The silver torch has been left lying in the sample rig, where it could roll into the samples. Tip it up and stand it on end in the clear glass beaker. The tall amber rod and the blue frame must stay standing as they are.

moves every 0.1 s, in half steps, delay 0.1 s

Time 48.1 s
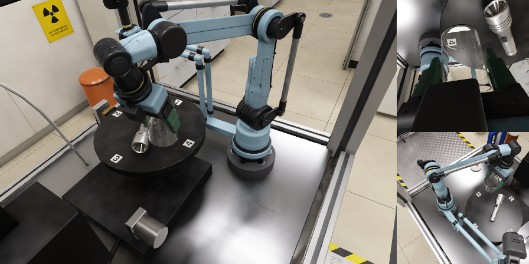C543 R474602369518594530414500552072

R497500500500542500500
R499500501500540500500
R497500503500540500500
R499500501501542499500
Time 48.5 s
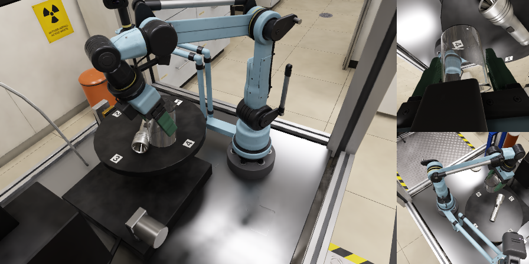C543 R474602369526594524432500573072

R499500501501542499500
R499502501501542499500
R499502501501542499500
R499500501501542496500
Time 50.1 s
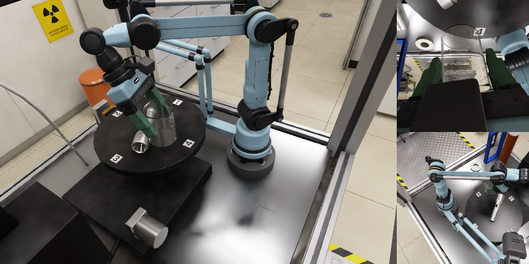C543 R473603370544589485533500595072

hold
hold
R503514500
R506528500
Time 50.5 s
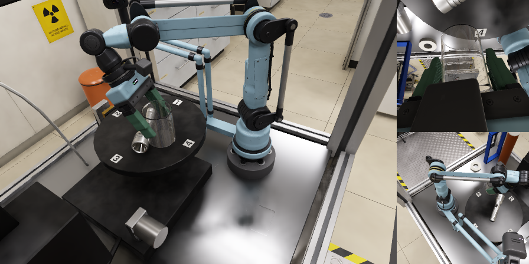C543 R472604370544589484534500594072

R506542500
R503546500
R500542500
R500532500
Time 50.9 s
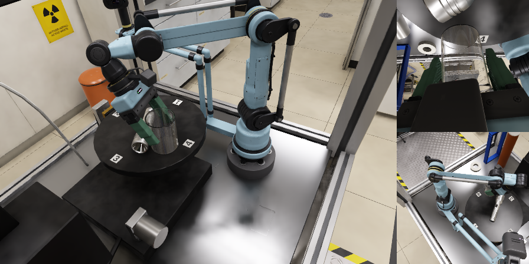C543 R473612370544589484534500594072

R500518500
R500508500
hold
hold
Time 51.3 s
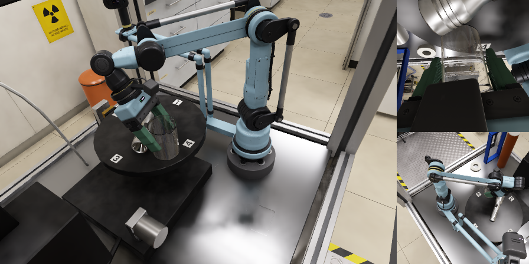C543 R473616370544589484534500594072

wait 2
R499502499
R499504499
R500504500
R500504500
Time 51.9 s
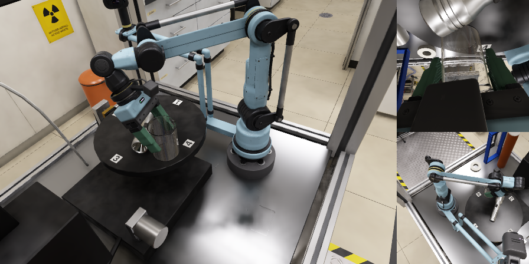C543 R473616370544589484534500594072

R500506500
R500506500
R500500500
hold
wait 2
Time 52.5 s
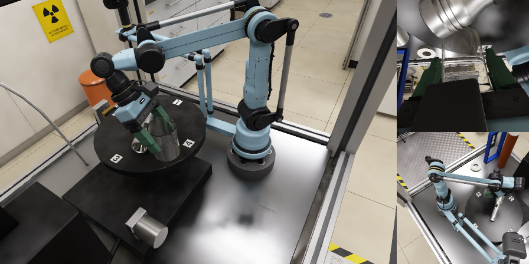C543 R473616370544589484534500594072

hold
hold
R500500500500500500523
hold
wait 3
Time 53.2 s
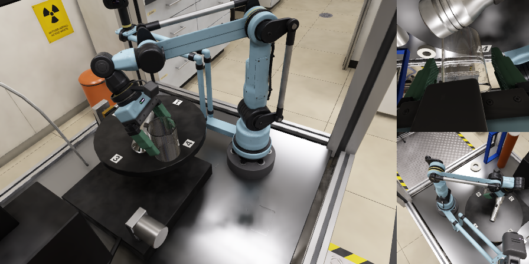C543 R473616370544589484534500594094

hold
R500498500
R499480501
R496454502
R490430505
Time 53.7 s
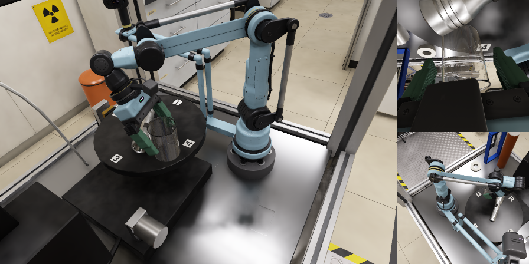C543 R473613370544589484534500594094

R483420506
R486440506
R494470503
hold
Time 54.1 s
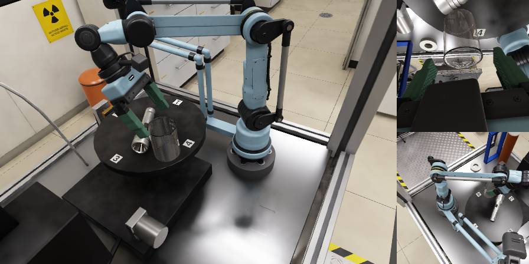C543 R470601371544589484534500594094

R500500500
hold
R496498502500504500496
R486494506503512503500
R475490515506522505500
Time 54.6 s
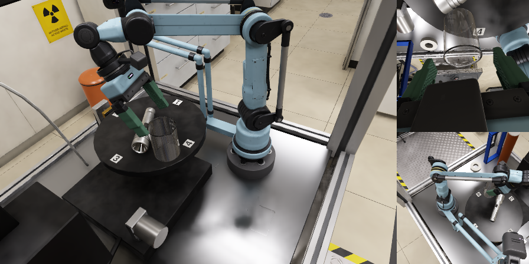C543 R469600372543589483537499593094

R467492521510532507500
R463494526512538508496
R464500527513540509500
R466504528513540509496
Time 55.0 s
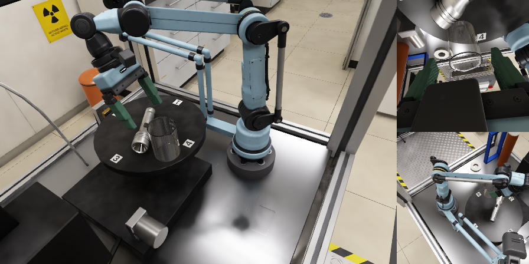C543 R463599376534592481558495581087

R470508530513540509500
R474510531513540509496
R479512532513540509500
R482514532512538508496
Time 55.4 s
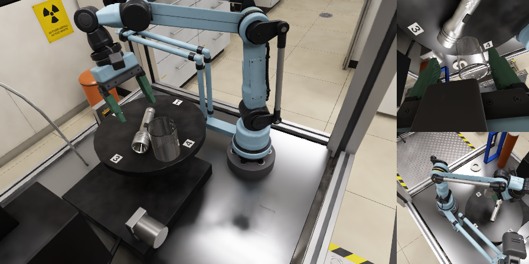C543 R458601382523595482578493562079

R484514535512540508500
R489516533513540509496
R493518534514540508500
R497520536514540508496
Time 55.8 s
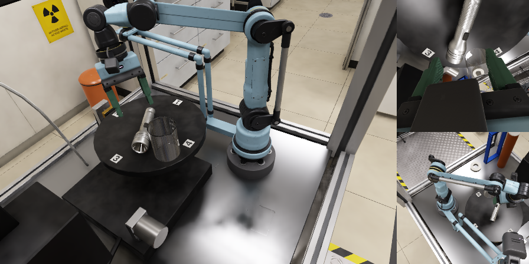C543 R455604389513598485592493538072

R500520538513540509500
R504520537513538509496
R509520538512538508500
R510520536512536508500
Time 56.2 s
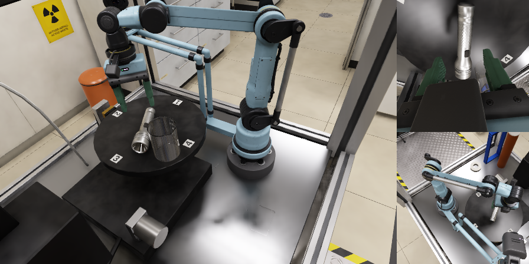C543 R456608396504600491599497512064

R510516531510532507500
R508512521507522504500
R505506510
hold
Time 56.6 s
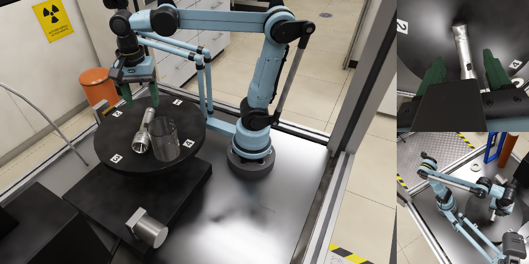C543 R457611400500600496600500496064

hold
R500526500
R499550499
R500568497
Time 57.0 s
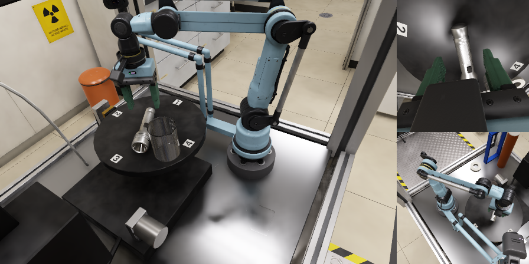C543 R457615401500600496600500496064

R500566497
R501554499
R500538500
R500520500
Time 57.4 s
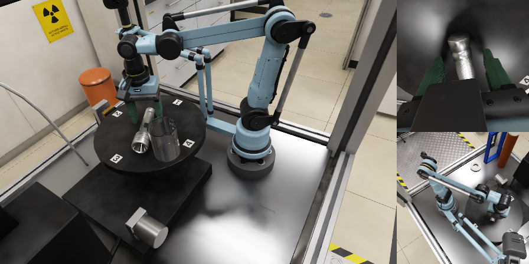C543 R457626400500600496600500496064

hold
hold
R500498500500500500493
hold
R500500500
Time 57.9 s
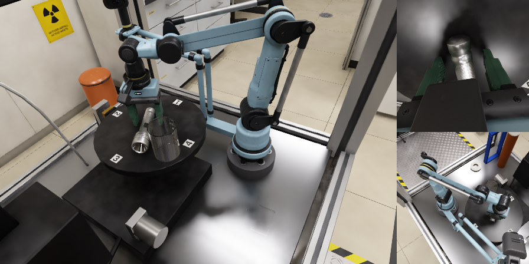C543 R457627400500600496600500496064

hold
hold
R500500500500500500493
hold
R500500500500500500493
